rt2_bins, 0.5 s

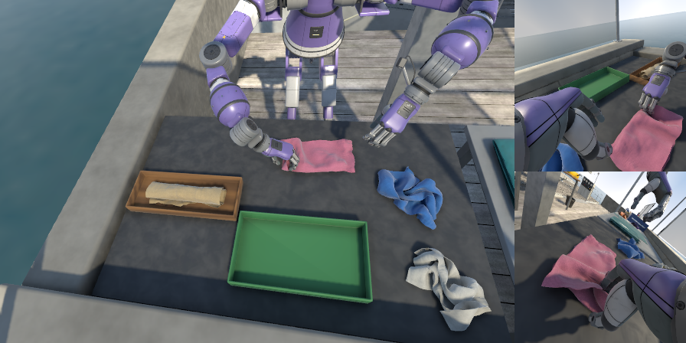R 574 -123 821, 1 8 -100, 3 100 8, 31, tips 15 24 124, 21 70 125, 4 70 125, -13 71 122. L 568 140 981, -17 -38 -91, -91 42 0, 39, tips 15 -20 125, 21 -74 126, 4 -74 126, -13 -74 122. Base. Camera 1119 -97 1647, -52 -13 -85, -7 99 -11

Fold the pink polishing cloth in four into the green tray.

0 128 128 125 127 129 128 173 128 128 128 128 128 128 128 128 128 128 128 128 128 128 128 128 128 128 151 128 128 128 128 128 128 128 128 128 128 128 128 128 128 128
